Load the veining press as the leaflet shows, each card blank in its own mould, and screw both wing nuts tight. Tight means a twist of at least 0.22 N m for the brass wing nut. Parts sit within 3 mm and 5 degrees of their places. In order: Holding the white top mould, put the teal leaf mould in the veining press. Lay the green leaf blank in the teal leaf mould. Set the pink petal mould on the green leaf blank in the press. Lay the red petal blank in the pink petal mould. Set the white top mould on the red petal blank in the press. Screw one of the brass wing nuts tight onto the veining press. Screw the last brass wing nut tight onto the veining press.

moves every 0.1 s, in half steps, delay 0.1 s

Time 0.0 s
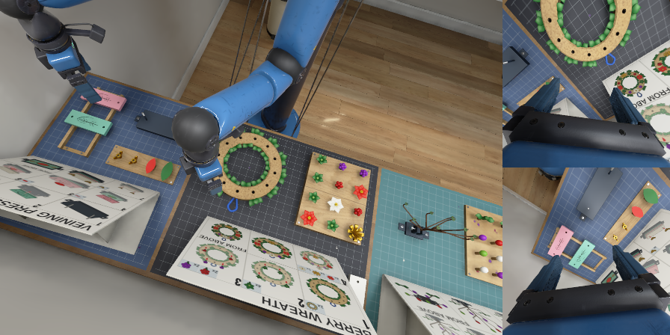C570 R404635352500600500546500411094e452585415 L483646296500600500545500411094e529612357

hold
B498502501
B494506503
R502498500 B489512507
B484517510
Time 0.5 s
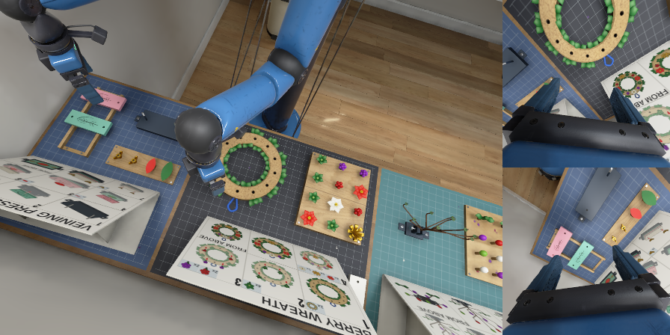C570 R406636351500600500546500411094e453585414 L485646296500600500546500411094e531612356

B478522513
B474527516
B470531518
B468532519
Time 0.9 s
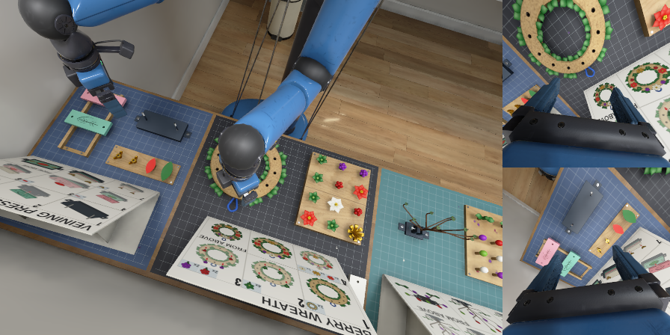C570 R424636340500600500550500414094e466585407 L505646289500600500550500413094e546612352

B467533520
L500498502 B467534520
B467534519
B469532519
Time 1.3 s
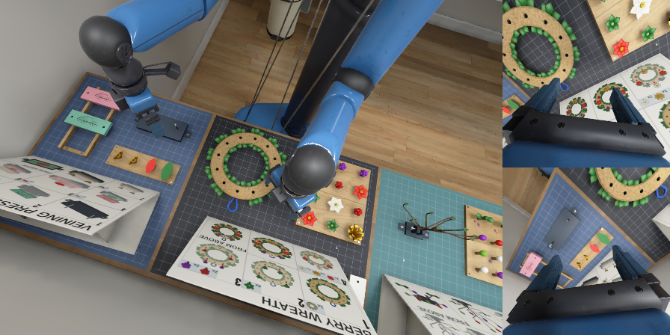C570 R449635327500600500555500417094e487585397 L534646281500600500555500416094e570612346

B471529518
B475525515
B479521512
B484516510
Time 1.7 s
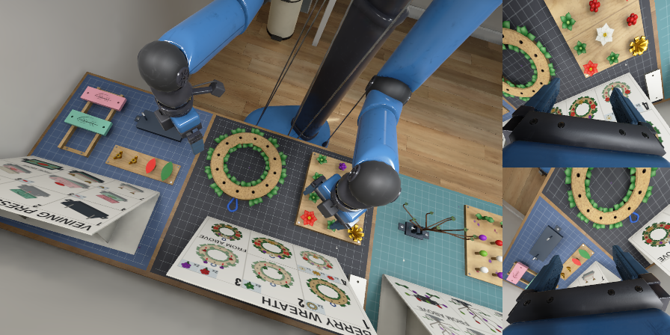C570 R472635318499600500559501420094e506585389 L558646275500600500559500419094e591612343

B490511507
B496505503
hold
hold
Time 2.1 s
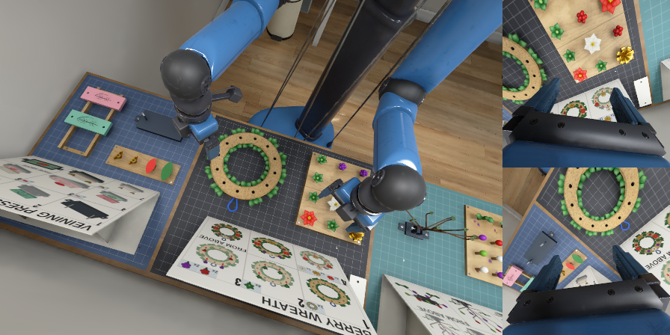C570 R479635315499600500561500421094e514585386 L566645274500600500560500420094e600612342

hold
hold
hold
hold
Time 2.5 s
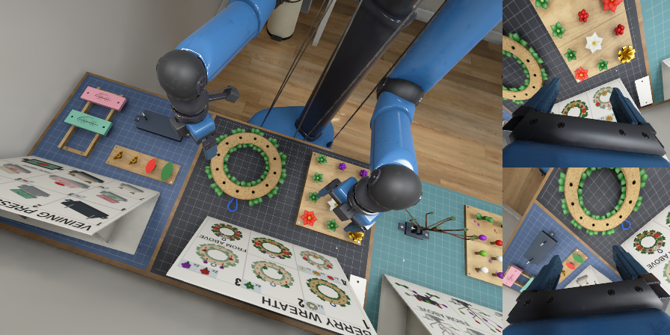C570 R477636315500600500561500421094e514585386 L565646274500600500560500420094e600612342

hold
hold
hold
R500502500 L500502500
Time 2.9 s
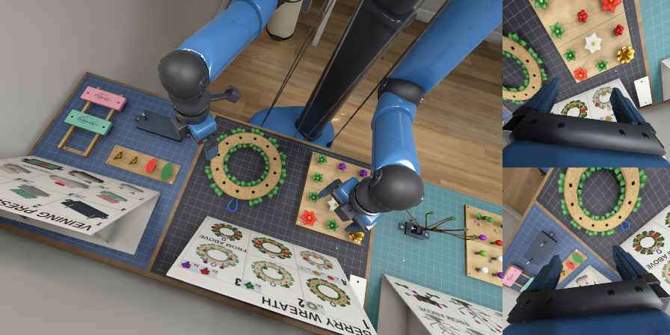C570 R478635315500600500561500421094e514585386 L565646274500600500560500420094e600612342

R500512500e500514500 L500512500e500514500
R502528500e500532500 L502528502e500532500
R502544502e500544500 L502544502e500542502
R500552500e500544502 L500552500e500542502
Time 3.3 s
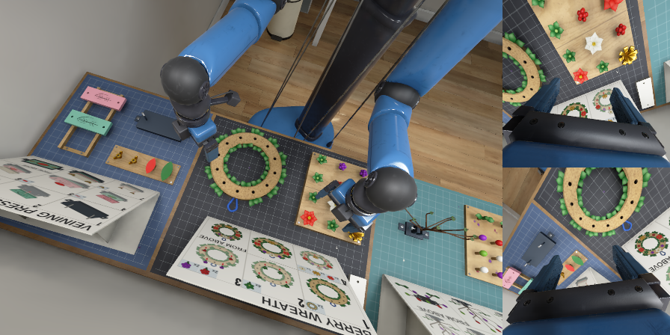C570 R478640315500600500561500421094e514588386 L565650275500600500560500420094e600615342

R498550500e500542500 L498550500e500542502
R498542500e500542500 L498542500e500542500
R500540500e500542500 L500540500e500542500
R502532502e500540500 L502532500e500540498
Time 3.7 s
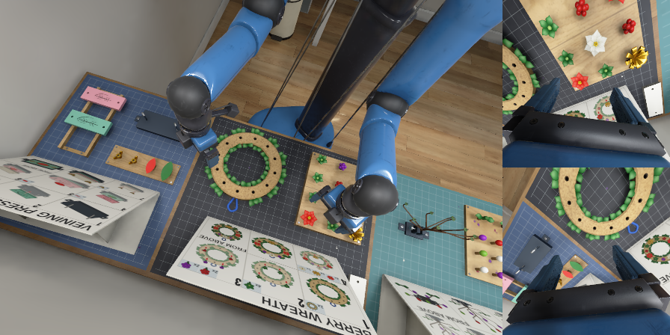C570 R478651315500600500561500421094e514598386 L565661274500600500560500420094e600624342

R502518502e500530500 L502518500e499530496
hold
hold
hold
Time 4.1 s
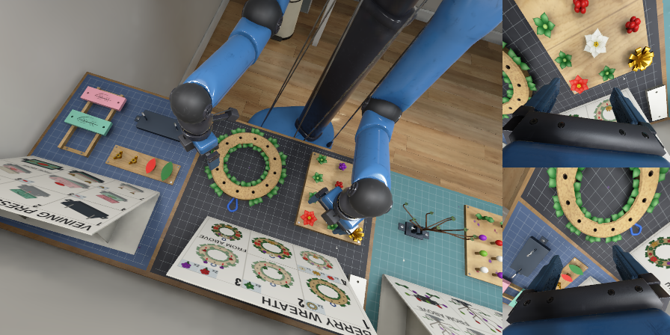C570 R478654315500600500561500421094e514604386 L565664274500600500560500420094e600631342

R500500500
R500500500 L500500502500500500468
R494500511500504500500 L511502496500496500500
R487502531500510500500 L528502487500492500500
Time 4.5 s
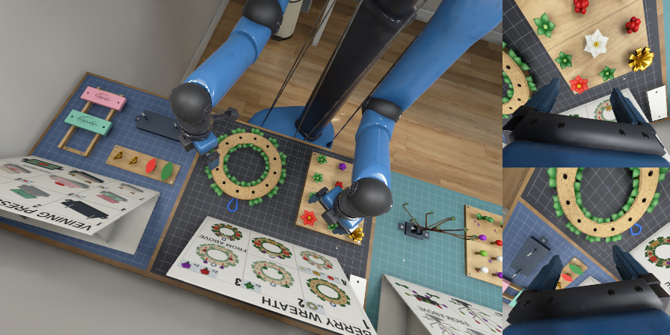C570 R478654315500600500560500420094e514604386 L565664274500600500561500420094e600630342

R477504553500518500500 L553502477500486500500
R466504575500524500500 L574500469500482500500
R458504588500530500500 L589498464500478500500
R456506597500532500500 L596498459500474500500
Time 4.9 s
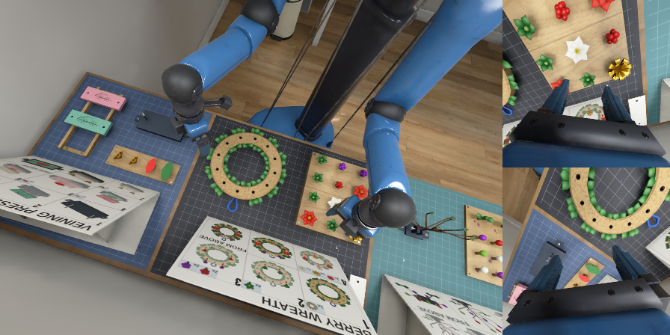C570 R471655328500600500548500412094e513610394 L578665268500600500569500428062e602630341

R454508599500532500500 L593500450500472498500
R454508599502534500500 L585504441500474498500
R454506599502534500500 L556510423500474498500
R454506599502532500500 L518518406500474498500
